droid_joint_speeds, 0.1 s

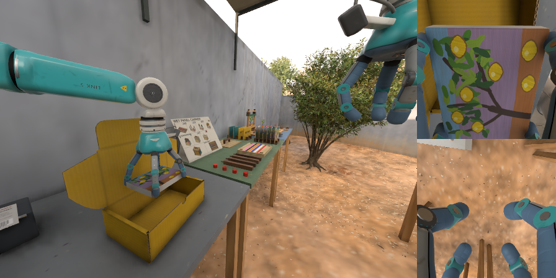R joints 79 69 -49 121 106 -104 109, 368 -251 321, 1 1 -100, 79 -61 0, 50, tips 0 -32 123, 31 0 123, 0 32 123, -32 0 123. L joints 82 38 -78 81 -90 83 -13, 516 138 147, 0 0 -100, 31 -95 0, 126, tips 0 71 123, 69 0 124, 0 -71 123, -69 0 124. Torso joints 479. Base. Head 0 12. Camera 170 0 326, 98 0 -21, 0 -100 0

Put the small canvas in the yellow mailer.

[0.01, -0.01, 0.00, 0.00, 0.00, 0.00, 0.01, 0.60, 0.000, 0.000, 0.000, 0.000, 0.000, 0.000, 0.000, 0.000, 0.000, 0.000, 0.000, 0.000, -0.07, -0.31, -0.04, -0.71, -0.03, -0.11, -0.41, 0.11, 0.000, 0.000, 0.000, 0.000, 0.000, 0.000, 0.000, 0.000, 0.000, 0.000, 0.000, 0.000, 0.000, 0.000, 0.000, 0.00, 0.00, 0.00]
